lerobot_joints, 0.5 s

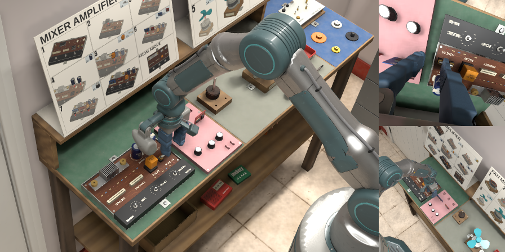R joints -4 49 98 0 33 7, 598 36 30, -1 0 -100, 6 100 0, 37. Torso joints 249. Base. Camera -42 876 1429, 36 -52 -77, -76 -64 8
{"j1.pos": -3.6, "j2.pos": 49.5, "j3.pos": 98.1, "j4.pos": 0.3, "j5.pos": 32.8, "j6.pos": 6.7, "grip.pos": 41, "t1.pos": 249.1, "forward.pos": 0.0, "left.pos": 0.0, "turn_left.pos": 0.0}

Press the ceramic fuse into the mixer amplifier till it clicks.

{"j1.pos": -3.6, "j2.pos": 49.4, "j3.pos": 98.2, "j4.pos": 0.4, "j5.pos": 32.8, "j6.pos": 5.2, "grip.pos": 21, "t1.pos": 248.7, "forward.pos": -0.1, "left.pos": 0.0, "turn_left.pos": 0.0}
